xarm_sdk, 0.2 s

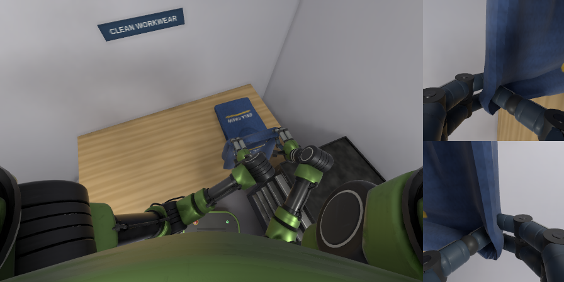R 486 -299 365, 91 25 -32, 31 8 95, 0, tips 0 -8 141, 12 9 144, -12 9 144. L 433 -105 364, 87 24 -43, -42 -11 -90, 0, tips 0 5 140, 12 -9 145, -12 -10 146. Base. Head 0 62. Camera 96 -4 1025, 47 0 -88, 0 -100 0
right.set_servo_cartesian([485.6, -298.9, 365.4, 108.7, -0.2, 105.3])
right.set_gripper_position(3)
right.move_thumb(0.0, -8.3, 141.4)
right.move_index(11.5, 8.9, 144.3)
right.move_middle(-11.5, 9.4, 144.5)
left.set_servo_cartesian([432.8, -105.4, 364.2, -115.7, 0.3, -74.8])
left.set_gripper_position(0)
left.move_thumb(0.0, 4.9, 140.0)
left.move_index(11.5, -9.1, 145.3)
left.move_middle(-11.5, -9.9, 145.8)
base.move(0.0, 0.0, 0.0)
head.move(0.0, 62.1)

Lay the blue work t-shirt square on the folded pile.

right.set_servo_cartesian([485.5, -298.6, 365.7, 108.7, -0.1, 105.3])
right.set_gripper_position(0)
right.move_thumb(0.0, 14.6, 127.2)
right.move_index(11.5, -10.4, 134.3)
right.move_middle(-11.5, -10.4, 134.7)
left.set_servo_cartesian([432.6, -105.0, 364.5, -115.7, 0.2, -74.8])
left.move_thumb(0.0, -15.8, 127.1)
left.move_index(11.5, 13.1, 133.4)
left.move_middle(-11.5, 13.1, 133.7)
base.move(6.8, -46.7, 1.2)
head.move(-0.1, 62.0)
